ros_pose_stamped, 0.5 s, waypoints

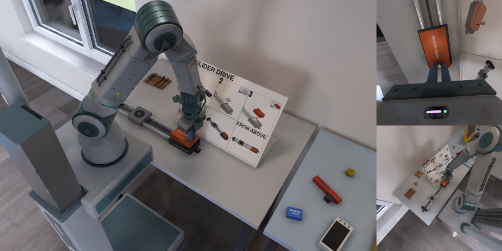R 336 -184 71, 0 1 -100, 99 -12 0, 9. Base. Camera -325 -625 960, 57 39 -72, 57 -82 0
pose: {position: {x: 0.3365, y: -0.1837, z: 0.0714}, orientation: {x: -0.748, y: -0.663, z: -0.004, w: 0.001}}
gripper: {position: 0.0087}
base: {forward: 0.0000, left: 0.0000, turn_left: 0.000}

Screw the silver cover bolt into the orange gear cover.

pose: {position: {x: 0.3367, y: -0.1836, z: 0.0713}, orientation: {x: -0.992, y: -0.127, z: -0.002, w: -0.001}}
gripper: {position: 0.0000}
base: {forward: 0.0001, left: -0.0001, turn_left: 0.000}
